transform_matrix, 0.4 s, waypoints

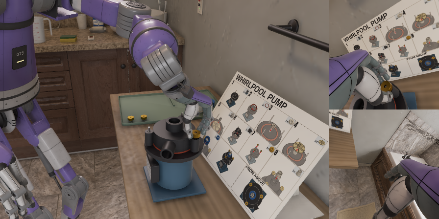R 392 -345 222, 0 0 -100, 100 0 0, 96, tips 15 -12 123, 21 106 124, 4 106 125, -13 107 122. L 611 43 205, 0 -1 -100, -40 -92 0, 26, tips 15 -25 124, 24 -65 126, 6 -66 125, -10 -40 66. Base. Camera 828 -571 596, -40 80 -45, 89 45 1
right matrix: 0.000 1.000 0.000 0.392 1.000 0.000 -0.001 -0.345 -0.001 0.000 -1.000 0.222; gripper: 0.096; thumb: 0.015 -0.012 0.123; index: 0.021 0.106 0.124; middle: 0.004 0.106 0.125; ring: -0.013 0.107 0.122
left matrix: 0.916 -0.401 0.005 0.611 -0.401 -0.916 -0.007 0.043 0.007 0.004 -1.000 0.205; gripper: 0.026; thumb: 0.015 -0.025 0.124; index: 0.024 -0.065 0.126; middle: 0.006 -0.066 0.125; ring: -0.010 -0.040 0.066
base: 0.000 0.000 0.000

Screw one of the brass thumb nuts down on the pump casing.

right matrix: 0.000 1.000 0.000 0.392 1.000 0.000 0.000 -0.344 0.000 0.000 -1.000 0.222
left matrix: 0.833 -0.554 0.000 0.610 -0.553 -0.833 -0.006 0.044 0.003 0.005 -1.000 0.205; gripper: 0.005; thumb: 0.017 -0.043 0.119; index: 0.022 -0.055 0.123; middle: 0.006 -0.058 0.122; ring: -0.010 -0.040 0.063
